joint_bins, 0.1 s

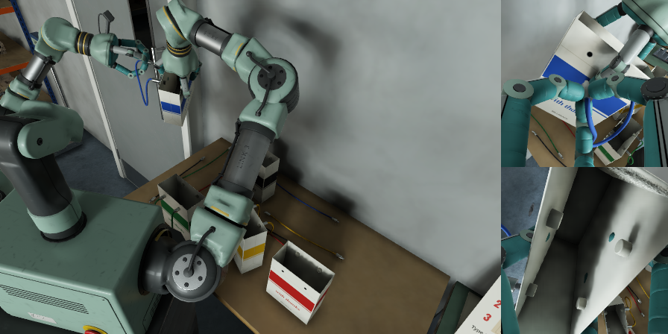R joints 128 16 -97 83 -101 92 -47, 562 0 1340, 42 20 -88, 1 -98 -22, 64, tips 0 -48 147, 31 19 146, -25 25 146. L joints 82 38 -39 87 -88 81 -102, 571 99 1387, 22 -94 -27, -73 -34 59, 6, tips 0 13 132, 8 -5 132, -10 -6 133. Torso joints 453. Base. Camera -229 -338 1801, 73 11 -68, 20 -98 6

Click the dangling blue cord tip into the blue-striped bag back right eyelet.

128 128 128 128 128 128 128 88 128 128 128 128 128 128 128 128 128 129 127 128 127 128 128 126 0 128 128 128 128 128 128 128 128 128 128 128 128 128
